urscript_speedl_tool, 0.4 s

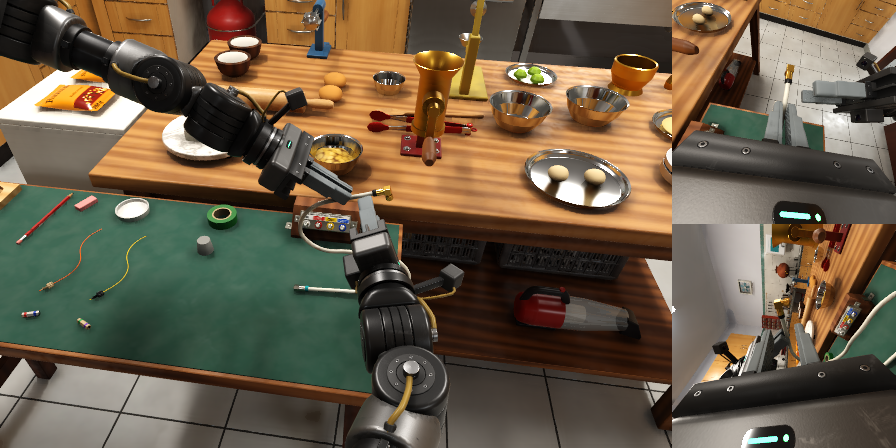R 57 446 540, -9 -5 100, 33 94 7, 30. L 18 443 588, 84 53 -10, -13 1 -99, 6. Camera 683, 1 65 76, 100 -2 0

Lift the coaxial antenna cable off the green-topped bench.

speedl(in_tool([0.000, 0.000, 0.000, 0.00, 0.00, 0.00]), a=5) # right
rq_move(185) # right
speedl(in_tool([0.000, 0.000, 0.000, 0.00, 0.00, 0.00]), a=5) # left
rq_move(255) # left
